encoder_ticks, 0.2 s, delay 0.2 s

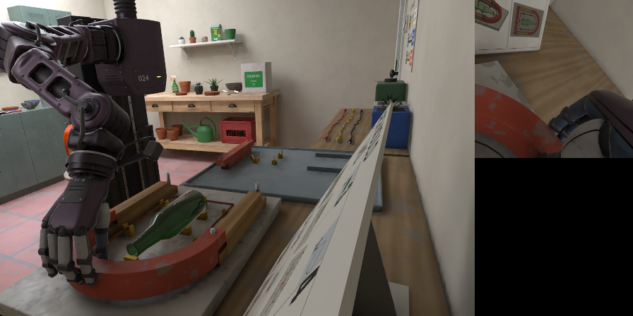R joints 85 56 -115 60 61 -55 88, 554 -507 78, -1 0 -100, 45 -90 0, 22, tips 15 26 107, 19 62 108, 3 59 109, -11 52 104, -23 69 92. Torso joints 708. Base. Camera 919 -683 321, -55 78 -29, 83 56 -6
3015,2686,738,2734,2739,1426,3047,22,15,26,107,19,62,108,3,59,109,-11,52,104,-23,69,92,708,0,0,2048

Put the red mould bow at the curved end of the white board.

2993,2682,749,2710,2760,1453,3033,7,12,54,97,19,53,107,4,48,106,-10,43,101,-23,70,92,708,0,0,2048
